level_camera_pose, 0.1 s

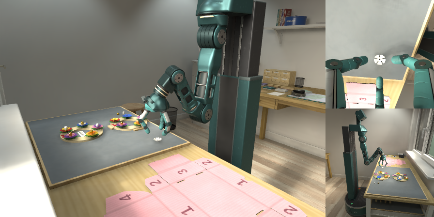R -22 359 906, 0 100 0, 98 0 18, 63, tips 0 -39 146, 35 20 146, -34 20 146. Base. Camera 416, 0 28 96, 100 0 0
R495590477500600500598500518063t500500500i500500500m500500500 B500500500

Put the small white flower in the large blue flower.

R495593477500600500598500518053t500505493i496497493m505497493
